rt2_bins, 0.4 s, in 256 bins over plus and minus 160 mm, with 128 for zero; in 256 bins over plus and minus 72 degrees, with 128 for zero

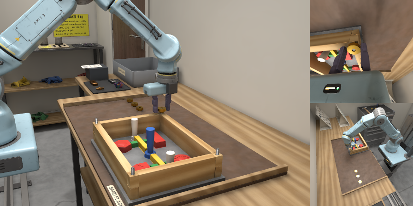R 602 -105 101, 0 1 -100, 100 8 0, 36. Base. Camera 161 -979 445, 39 86 -32, 91 -41 1

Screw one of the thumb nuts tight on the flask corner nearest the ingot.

0 122 137 128 129 127 214 126 128 128 128
